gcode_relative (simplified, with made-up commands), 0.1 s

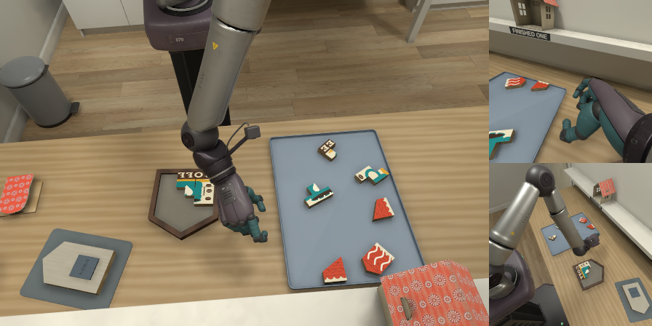R 575 82 77, 21 50 -84, 98 -13 16, 32, tips 16 14 108, 16 79 108, 6 44 74, -10 40 66, -21 39 59. Base. Camera 856 9 750, -55 7 -83, 19 98 -4

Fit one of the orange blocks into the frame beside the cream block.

G91 G1 X10.2 Y10.8 Z-0.1 A-0.9 B1.5 C8.5 S31.3
